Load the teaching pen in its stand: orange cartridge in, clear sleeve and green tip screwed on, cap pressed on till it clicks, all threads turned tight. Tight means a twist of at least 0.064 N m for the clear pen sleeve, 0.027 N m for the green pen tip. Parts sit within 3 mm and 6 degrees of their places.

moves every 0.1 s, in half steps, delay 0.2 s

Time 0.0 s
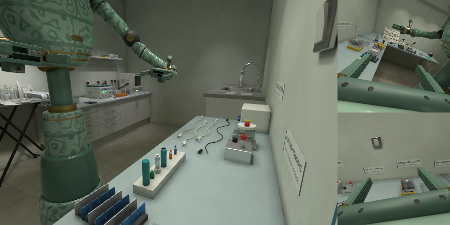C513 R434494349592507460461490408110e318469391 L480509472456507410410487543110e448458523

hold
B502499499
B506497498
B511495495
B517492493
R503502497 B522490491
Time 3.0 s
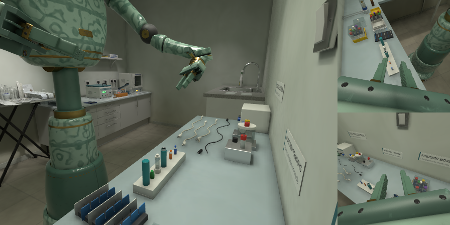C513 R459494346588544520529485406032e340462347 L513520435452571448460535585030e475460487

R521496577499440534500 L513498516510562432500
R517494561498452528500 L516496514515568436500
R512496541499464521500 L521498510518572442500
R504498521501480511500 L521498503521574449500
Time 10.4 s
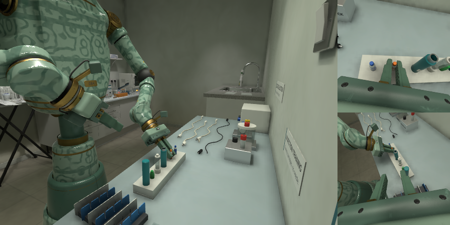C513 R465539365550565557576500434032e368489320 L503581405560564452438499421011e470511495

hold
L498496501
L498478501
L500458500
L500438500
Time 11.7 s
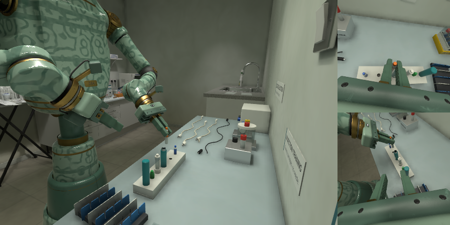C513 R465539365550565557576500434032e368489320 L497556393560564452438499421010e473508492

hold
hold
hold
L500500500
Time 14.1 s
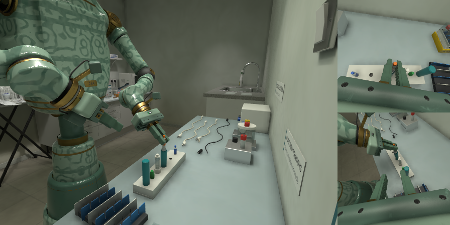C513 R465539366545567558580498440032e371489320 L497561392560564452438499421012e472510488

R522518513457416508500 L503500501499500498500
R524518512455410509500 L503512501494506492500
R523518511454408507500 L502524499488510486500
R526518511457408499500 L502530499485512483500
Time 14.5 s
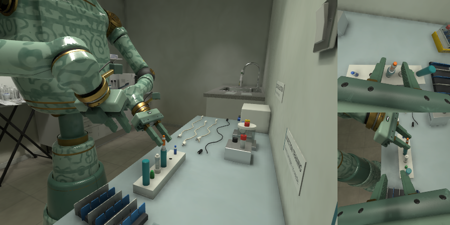C513 R469543368512583554599492489032e396489324 L497562391561563451438499422038e471510489

R530518511464408491500 L501532497482514482500
R532518515471406483500 L501532497481516480500
R535518520479404477500 L499530498484516481500
R538518521482402473500 L499528498485514483500
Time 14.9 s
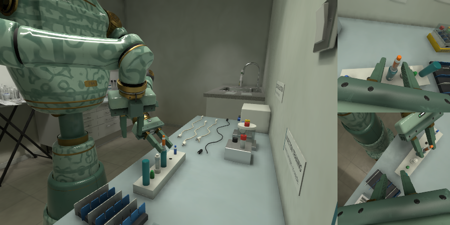C513 R477548372486597522576496565032e417486335 L498570391563546437430499429038e469512490

R539518523483402475500 L497524499487512487500
R534520523485402479500 L497512499492506493500
R531524525489400483500 L497502499498502496500
R523530524497400490500
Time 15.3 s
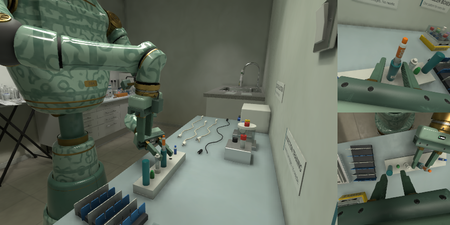C513 R485552376496600503509498600032e423489344 L497575391561534428424499435038e466513489

R515534526500400496500
R512534528499398498500
R510532524500400500500
R509526518500420500500
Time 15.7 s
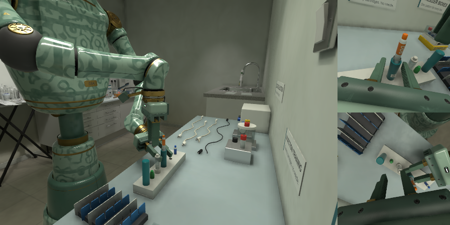C513 R489559382500600500437500578032e426492351 L497575390561534428424500435038e466513489

R507518514500444500500
R502510508500470500500 L500500500
R499502503
hold
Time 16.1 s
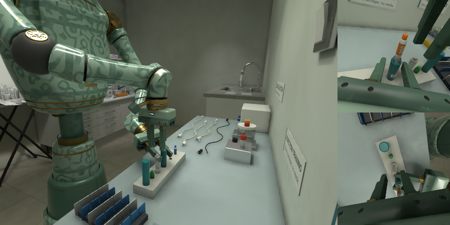C513 R491564385500600500410500543032e427493355 L497575390561534428424500435038e466513489

hold
hold
hold
R500514500 L498500501500500500480
R500530500502500499500
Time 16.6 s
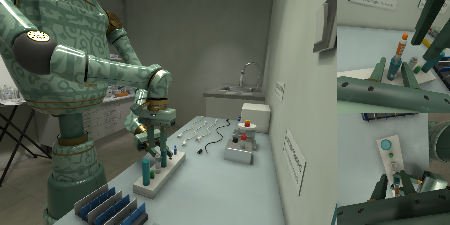C513 R491564385500600500410500543032e427493355 L497575390561534428424500435038e466513489

R500536500
R501534502
R501532502
R499530503 L500498500500500500496
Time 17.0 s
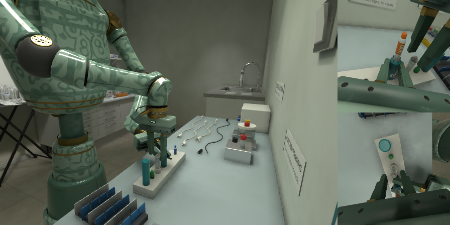C513 R491572385500600501409500543032e427495358 L497575390561534428424500435021e466514489

R498516501
R500504500
L498500501
hold
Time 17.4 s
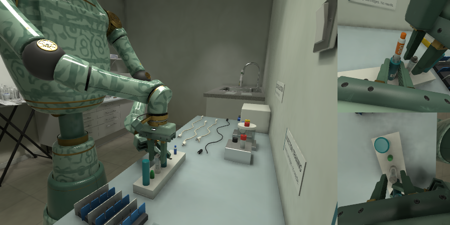C513 R491575386500600501409500542032e427496360 L497575390561534428424500435021e466513489

hold
hold
R500498500502500499482
hold
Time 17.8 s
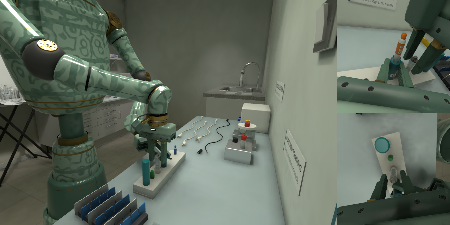C513 R491575386500600501409500542032e427496360 L497575390561534428424500435021e466514489

hold
R500500500500500500497
hold
hold
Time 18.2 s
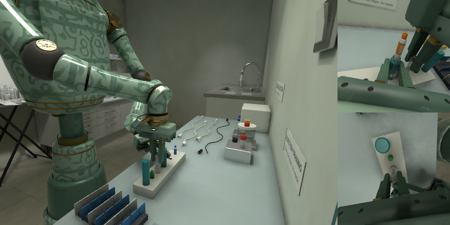C513 R491575386500600501409500542016e427496360 L497575390561534428424500435021e466514489

R498488501500490500500
R498468501500472500500
R499452498500446500500
R500444500500420500500
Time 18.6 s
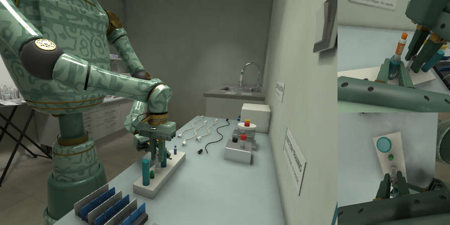C513 R491570386501600501404500528016e427495358 L497575390561534428424500435021e466514489

R500442500498404501500
R500440500498400501500
R500442500500400500500
R500442500500400500500
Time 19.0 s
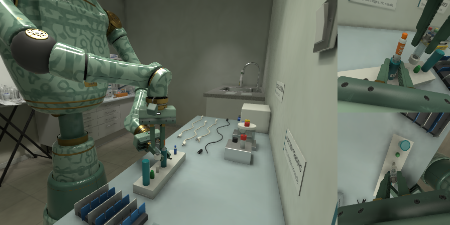C513 R491558385500600501409501458016e428491352 L497575390561534428424500435021e466514489

R500444500500400500500
R499452503501400502500
R502464508500400500500
R509472518500400500500
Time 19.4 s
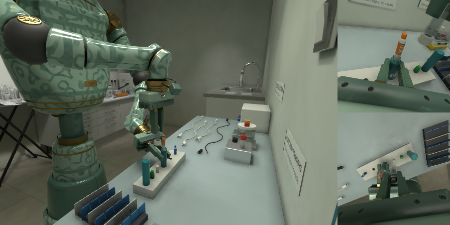C513 R491547385500600501456501410016e429486349 L497575390561534428424500435021e466514489

R515482530500400500500
R518496540500398500500
R517504538500410500500
R514504529499432498500
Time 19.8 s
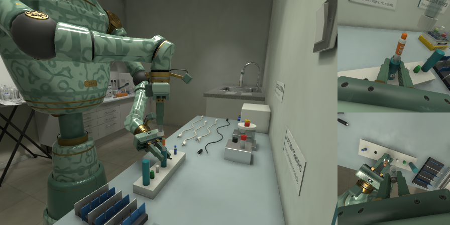C513 R494544391499600501531501405016e433484353 L497575390561534428424500435021e466514489

R508502516501458497500
R501502506500480500500
hold
R500498500500500500500
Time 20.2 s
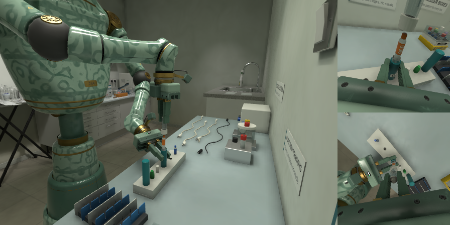C513 R496544395500600501562501422016e435485357 L497575390561534428424500435021e466514489

hold
hold
R498510501
R498522501498500501500
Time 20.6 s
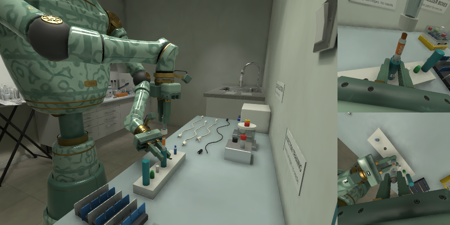C513 R496544395500600501562501422016e435485358 L497575390561534428424500435021e466514489

R498534501
R500542500
R499542498
R497536499
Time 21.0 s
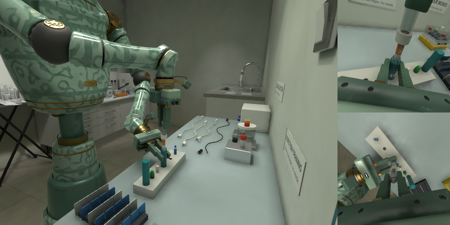C513 R496553395499600500562501422016e434487360 L497575390561534428424500435021e466514489

R498520501
hold
R500500500
hold
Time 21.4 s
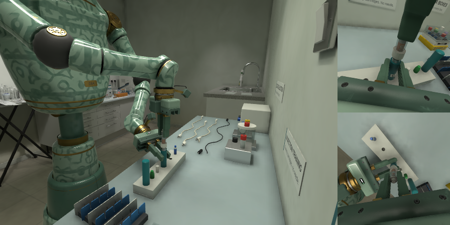C513 R496557395499600500562501422016e433489362 L497575390561534428424500435021e466514489

hold
R500502500
R498508501
R498510501
R500508500
R500504500
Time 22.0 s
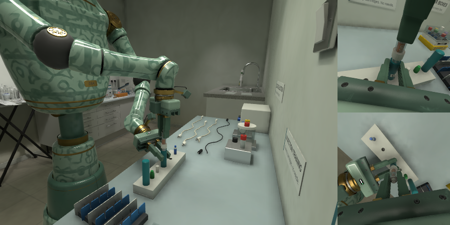C513 R496558395499600500562501422016e433490362 L497575390561534428424500435021e466514489

R500498500
hold
hold
hold
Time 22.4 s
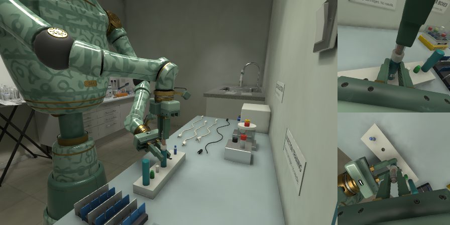C513 R496558395499600500562500422016e433490362 L497575390561534428424500435021e466514489

hold
hold
R500500500498550501500
R500500500497600499500
R498500501499616498500
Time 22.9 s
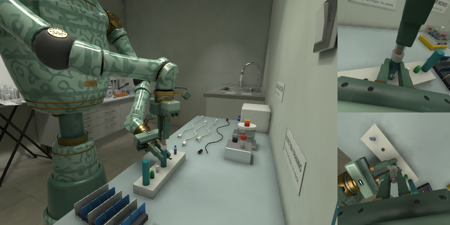C513 R496558395499600500550501413016e433490363 L497575390561534428424500435021e466514489

R500500500499618498500
R500500500497618499500
R500500500497618499500
R499500498497618499500
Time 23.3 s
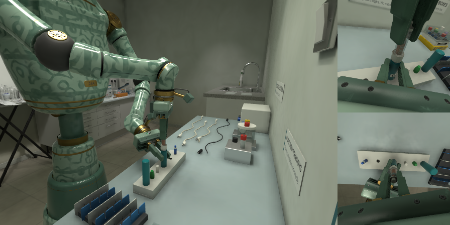C513 R496558396499600500453499412016e433491364 L497575390561534428424500435021e466514489

R499500498499618498500
R499500498497616499500
R498500501497618499500
R498500501497618499500
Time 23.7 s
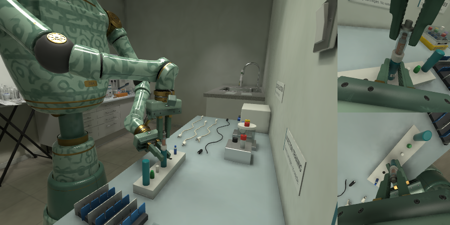C513 R496558395499600500404499470016e432492364 L497575390561534428424500435021e466514489

R498500501500618500500
R499500498500618500500
R499500498497618499500e499502503
R498500501497618499500
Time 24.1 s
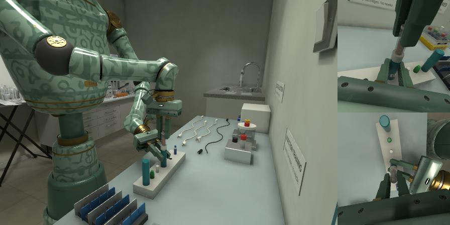C513 R496558395499600500424499565016e431494365 L497575390561534428424500435021e466514489

R498500501499618498500
R498500501499618498500
R498500501499618498500
R498500501499618498500
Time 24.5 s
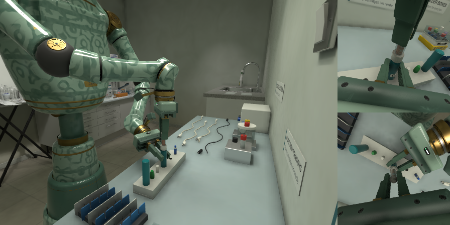C513 R496558395499600500504500600016e431495366 L497575390561533428424500435021e466514489

R498500501499618498500
R498500501497618499500e499504507
R500500500498610501500
R500500500500568500500
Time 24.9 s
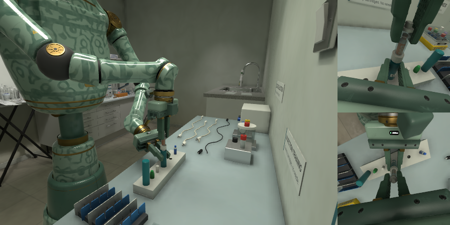C513 R496558396499600500580501560016e430497368 L497575391561534428424500435021e466514489

hold
hold
hold
R498500501500478500510
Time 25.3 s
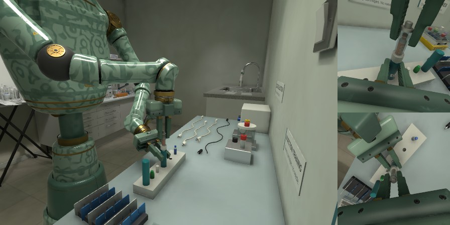C513 R496558395499600500590501543016e430497369 L497575391561534428424500435021e466514489

R498500501500452500500
R500500500501424502500
R500500500501400502500
R500498500500390500500
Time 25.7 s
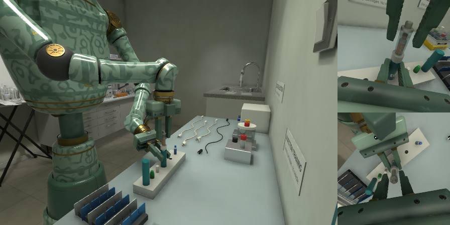C513 R496559395499600500563501577026e430497368 L497575390561534428424500435021e466514489

R500498500500388500500
R500500500501388502500
R500500500501388502500
R500498500501388502500
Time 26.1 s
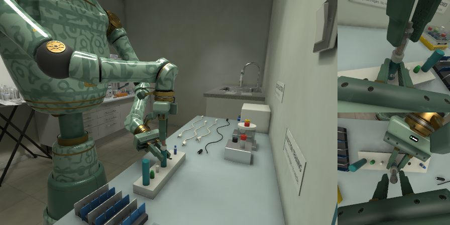C513 R496559395499600500483500599026e431495367 L497575390561534428424500435021e466514489

R500498500501388502500
R500498500501388502500
R500500500501388502500
R500500500503388501500
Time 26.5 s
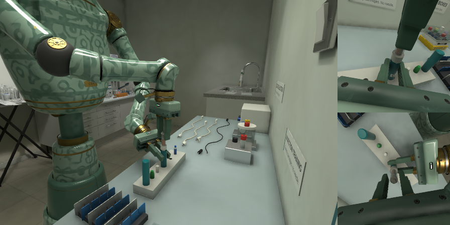C513 R496558395499600499415499552026e432494366 L497575390561534428424500435021e466514489

R500498500502390499500e504490489
R500498500500388500500
R498500501501388502500
R498500501501390502500
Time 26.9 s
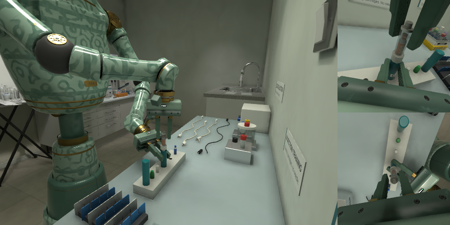C513 R496558395499600499402499480026e432492364 L497575390561534428424500435021e466513489

R500498500501390502500
R500498500503388501500
R501498502503388501500
R500500500500388500500
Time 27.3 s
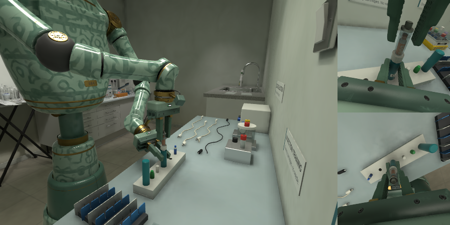C513 R496559395499600500450499413026e433491364 L497575390561534428424500435021e466513489

R498500501500388500500
R498500501501390502500
R500498500501396502500
R500498500503436501500
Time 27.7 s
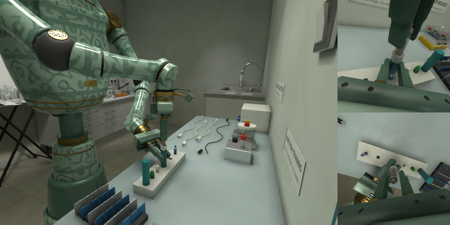C513 R496559396499600499532500405026e433490363 L497575390561534428424500435021e466513489

R500500500502478499500
hold
R500500500500500500500
hold
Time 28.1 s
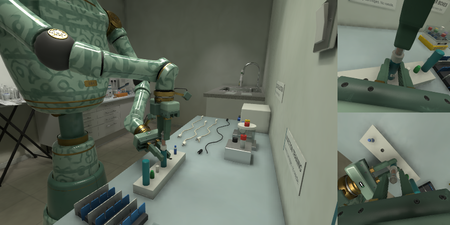C513 R496559395499600500558500418026e433490363 L497575390561534428424500435021e466513489

hold
R498498501500550500488
R498498501497600499500
R500500500497616499500
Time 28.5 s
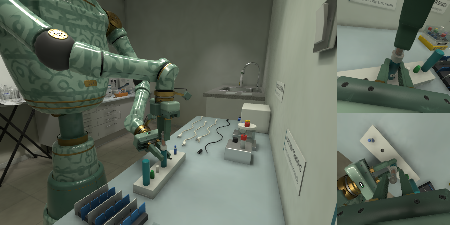C513 R496559395499600500535500406016e433490363 L497575390561534428424500435021e466513489

R500500500499618498497
R498500501499618498496e501500497
R498500501499618498500
R500500500497618499500
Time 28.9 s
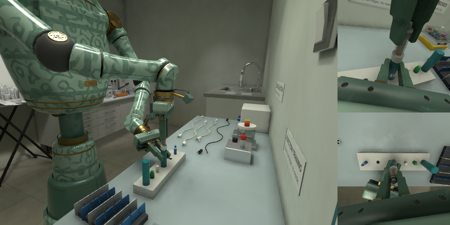C513 R496559396499600500449500414016e433491363 L497575390561534428424500435021e466514489

R499500498498618501500
R497500499499616498500
R497500499497616499500
R498500501498618501500
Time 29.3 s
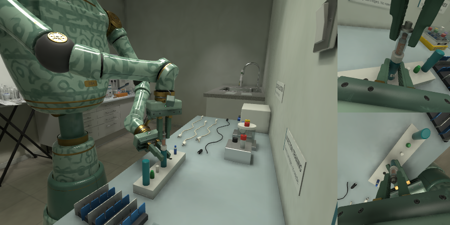C513 R496559395500600500401500486016e432492364 L497575390561534428424500435021e466514489

R500500500498620501500
R498500501499618498500
R498500501499616498500
R498500501500618500500
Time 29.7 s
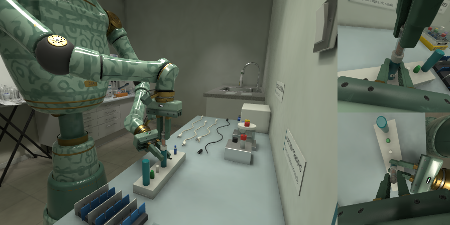C513 R496559396499600500420500561016e431494365 L497575390561534428424500435021e466514489

R500500500500618500500
R500500500497618499500
R500500500497618499500
R498500501499618498500e496504502
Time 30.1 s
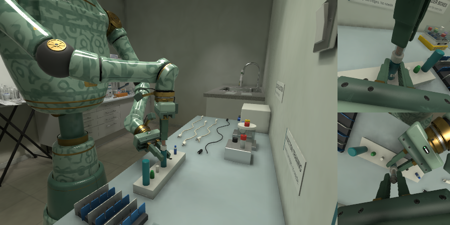C513 R496559396499600500509500600016e431495367 L497575390561534428424500435021e466514489

R498500501499618498500
R498500501497618499500
R498500501497610499500
R498500501498568501500
